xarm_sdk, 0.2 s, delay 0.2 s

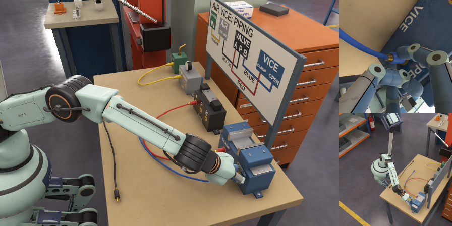R 670 -374 53, 64 10 -76, 76 12 64, 20, tips 0 28 101, 14 2 142, -11 -2 142. Base. Camera 342 -771 711, 22 73 -64, 96 -28 1
arm.set_servo_cartesian([670.1, -374.0, 53.4, 139.9, -0.1, 99.0])
arm.set_gripper_position(119)
arm.move_thumb(0.0, 28.0, 101.1)
arm.move_index(14.0, 2.1, 142.5)
arm.move_middle(-11.4, -2.0, 141.6)
base.move(0.0, 0.0, 0.0)

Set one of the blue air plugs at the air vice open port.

arm.set_servo_cartesian([670.4, -374.1, 52.9, 139.9, -0.1, 99.0])
arm.set_gripper_position(177)
arm.move_index(21.0, 6.2, 141.0)
arm.move_middle(-18.3, 2.1, 140.6)
base.move(-0.2, 0.0, 0.0)
